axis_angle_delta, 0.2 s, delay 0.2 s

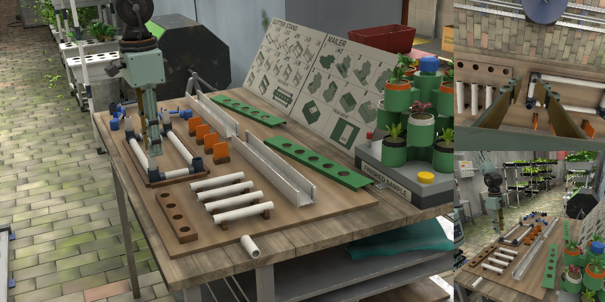R 699 -52 132, 0 0 -100, -1 100 0, 42. Base. Camera 476 -1287 628, 29 87 -39, 93 -35 -7

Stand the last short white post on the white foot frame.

position: 1.7 -6.9 -0.3; rotation: 0.06 -0.46 0.89 14.5
base: 0.0 0.0 0.0
